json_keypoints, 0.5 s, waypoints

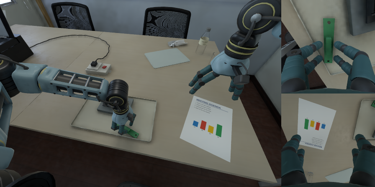R 451 -165 261, 0 0 -100, 0 100 0, 112, tips 19 -66 131, 19 66 131, -19 66 131, -19 -66 131. L 367 137 47, 0 -1 -100, 94 -34 0, 23, tips 19 20 130, 19 -19 130, -19 -21 130, -19 21 130. Base. Camera 131 16 554, 65 13 -75, 20 -98 0
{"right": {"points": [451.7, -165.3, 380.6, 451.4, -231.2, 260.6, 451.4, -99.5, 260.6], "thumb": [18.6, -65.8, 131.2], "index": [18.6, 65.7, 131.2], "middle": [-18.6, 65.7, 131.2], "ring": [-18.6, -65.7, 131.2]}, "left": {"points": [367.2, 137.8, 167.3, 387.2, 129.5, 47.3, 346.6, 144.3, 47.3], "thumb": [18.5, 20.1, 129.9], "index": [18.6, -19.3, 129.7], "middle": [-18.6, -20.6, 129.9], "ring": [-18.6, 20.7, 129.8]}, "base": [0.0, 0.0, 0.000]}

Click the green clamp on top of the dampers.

{"right": {"points": [451.8, -165.2, 380.8, 451.6, -231.0, 260.8, 451.7, -99.3, 260.8]}, "left": {"points": [368.6, 137.9, 148.0, 391.3, 128.4, 28.1, 345.6, 144.8, 28.0], "thumb": [18.5, 22.1, 130.9], "index": [18.6, -22.3, 130.7], "middle": [-18.6, -22.6, 130.9], "ring": [-18.6, 22.7, 130.8]}, "base": [-0.4, 0.2, 0.000]}
